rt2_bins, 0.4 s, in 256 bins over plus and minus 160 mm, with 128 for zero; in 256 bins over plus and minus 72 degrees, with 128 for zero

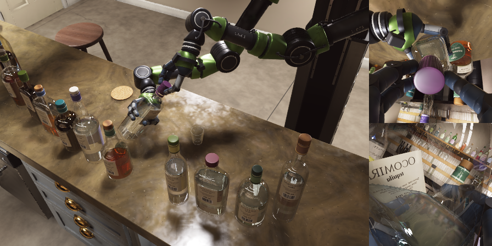R 676 -439 153, 91 37 16, 21 -78 59, 24, tips 0 -20 141, 12 20 142, -12 22 143. L 584 -387 256, 38 -47 -80, 66 74 -12, 28, tips 0 24 145, 12 -23 146, -12 -21 146. Camera 1288 189 959, -58 -42 -70, -55 83 -4

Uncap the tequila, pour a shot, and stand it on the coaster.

0 128 128 128 128 128 128 237 128 128 128 128 128 128 128 128 128 129 127 128 112 161 174 234 128 111 118 128 143 122 128 142 121
